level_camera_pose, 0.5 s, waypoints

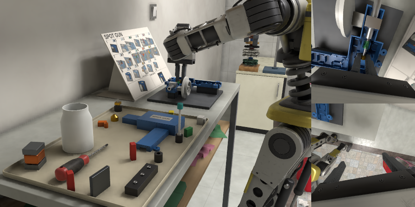R 436 170 1447, 0 100 0, -4 0 100, 110. L 109 325 1321, -3 100 -8, -92 0 39, 14. Base. Camera 391, 0 31 95, 100 -1 0
R609542612500600500496500600110 L527581580497600492408500539014 B500500500

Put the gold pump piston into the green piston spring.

L526581577497600491408500539010
